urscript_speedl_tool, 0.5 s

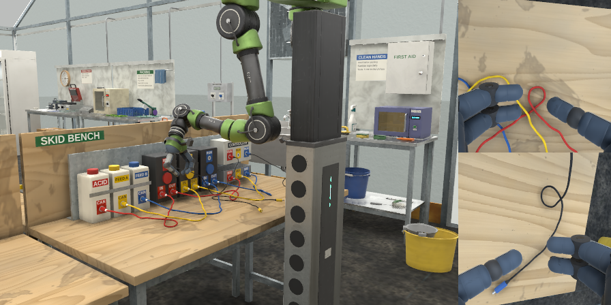R 326 396 2142, 3 91 41, 43 -38 82, 25, tips 0 -21 130, 12 20 131, -12 20 131. L -178 343 1596, 19 97 -17, -66 0 -75, 24, tips 0 21 130, 12 -20 130, -12 -20 130. Base. Camera 546, 0 16 99, 100 0 0

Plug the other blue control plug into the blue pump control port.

speedl(in_tool([-0.104, -0.029, 0.006, 0.07, -0.29, 1.16]), a=5) # right
rq_move(206) # right
set_thumb([0.000, 0.000, 0.000]) # right
set_index([0.000, 0.000, 0.000]) # right
set_middle([0.000, 0.000, 0.000]) # right
speedl(in_tool([0.000, 0.000, 0.000, 0.00, 0.00, 0.00]), a=5) # left
rq_move(207) # left
set_thumb([0.000, 0.000, 0.000]) # left
set_index([0.000, 0.000, 0.000]) # left
set_middle([0.000, 0.000, 0.000]) # left
set_base([0.000, 0.000, 0.000])
